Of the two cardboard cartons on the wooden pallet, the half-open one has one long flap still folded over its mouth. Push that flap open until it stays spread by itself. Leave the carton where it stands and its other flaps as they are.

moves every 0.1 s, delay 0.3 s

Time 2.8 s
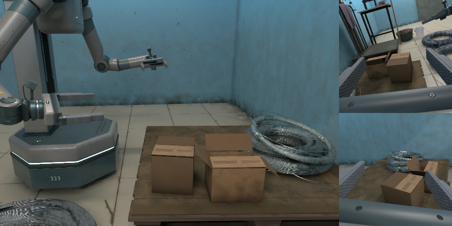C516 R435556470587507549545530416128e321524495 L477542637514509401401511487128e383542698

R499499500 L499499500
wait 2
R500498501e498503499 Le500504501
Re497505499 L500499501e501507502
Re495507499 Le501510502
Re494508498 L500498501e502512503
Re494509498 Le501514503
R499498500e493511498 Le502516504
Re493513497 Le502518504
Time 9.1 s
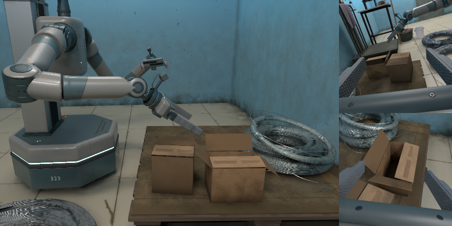C516 R525577479578559520518508402128e392532443 L477542637514509401401511487128e400587710

R544516502487506515500
R546519501486507517500
R547522501484508517500
R543523499484508517500
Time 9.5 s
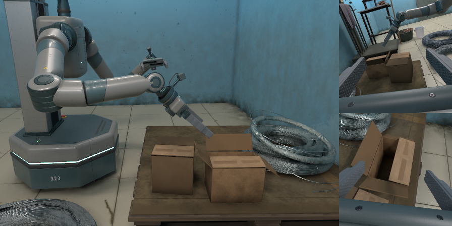C516 R536582479570570509513500401128e410542452 L477542637514509401401511487128e400587710

R538525497485507517500
R529523495487506515500
R520520495489505512500
R511515495492504508500
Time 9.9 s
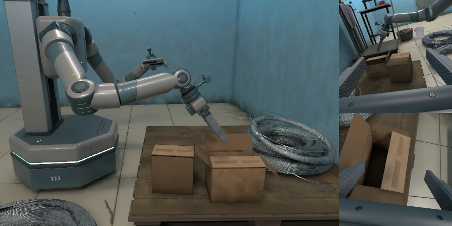C516 R551590479556583491506486401128e434546468 L477542637514509401401511487128e400587710

R505509497
hold
hold
hold
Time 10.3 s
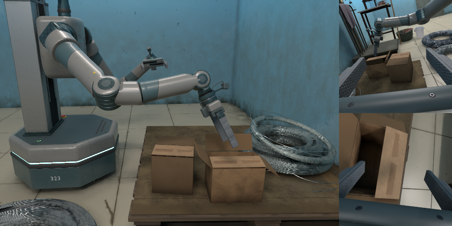C516 R558596478544588479504475403128e445545478 L477542637514509401401511487128e400587710

hold
hold
R499498500
R499497500
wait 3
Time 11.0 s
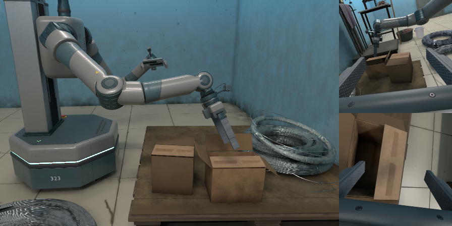C516 R558597478543588478503474403128e445545478 L477542637514509401401511487128e400587710

R504504499498500500500
R508511498496500501500
R511518496491501502500
R511520494486502503500
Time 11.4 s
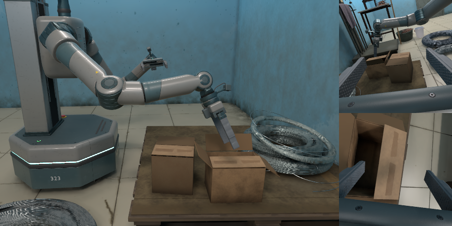C516 R558597477543587478503474404128e446545478 L477542637514509401401511487128e400587710

R509520493483502503500e520498523
R507518492483502503500e519493520
R505517492486501503500e516490515
R503516491490501502500e513492512
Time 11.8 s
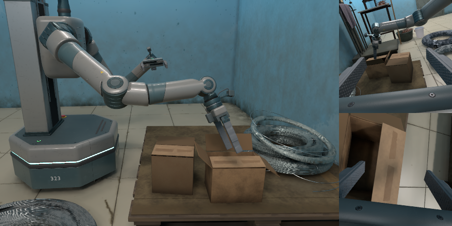C516 R562603476540585467503463407128e451546485 L477542637514509401401511487128e400587710

R502516490e509494508
R501514489497500500500e506496504
R500510487
R500504486
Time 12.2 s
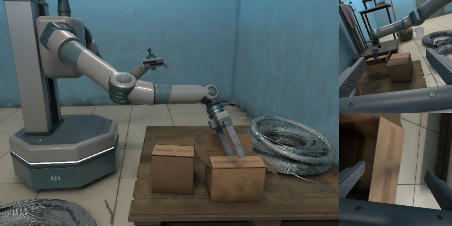C516 R563609473537581455503451413128e455543489 L477542637514509401401511487128e400587710

R500495487
R500487491
R500480495
R499476498
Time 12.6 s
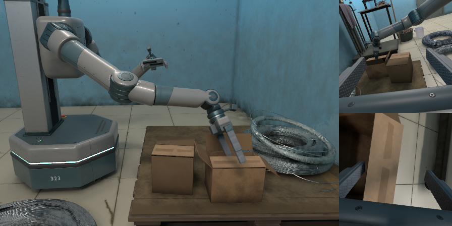C516 R563612469537581454503450414128e455542488 L477542637514509401401511487128e400587710

R499473496
R499470492
R500468485501500500500
R500468479503500499500
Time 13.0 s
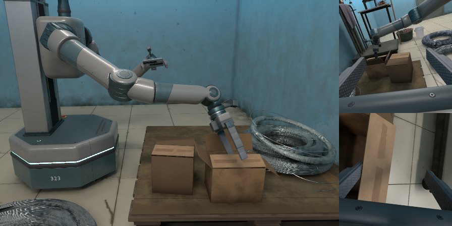C516 R563606467538581455503450413128e455539486 L477542637514509401401511487128e400587710

R500474471506500498500
R501481465509499497500
R501491460511499497500
R501499458512498497500
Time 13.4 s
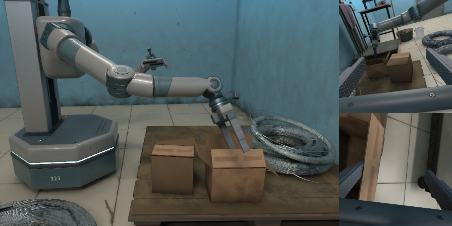C516 R564596462538582457503452412128e454534481 L477542637514508401401511487128e400587710

R500508460511498497500
R500514464509499497500
R500517472506499498500
R500515480
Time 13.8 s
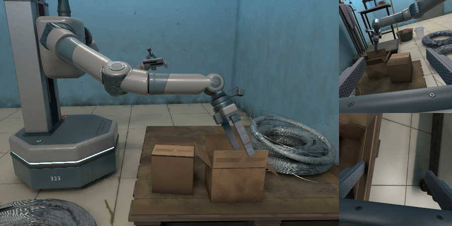C516 R564595449541585468503464407128e452531477 L477542637514509401401511487128e400587710

R500510488501500499500
hold
hold
hold
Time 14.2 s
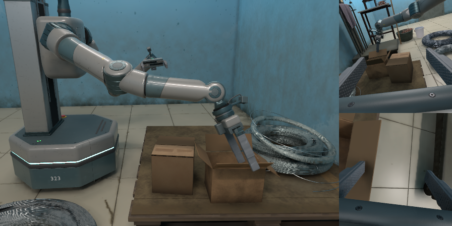C516 R564601441543586473503469405128e454531479 L477542637514509401401511487128e400587710

hold
R495491503501500500500
R491482506
R483468508503500500500
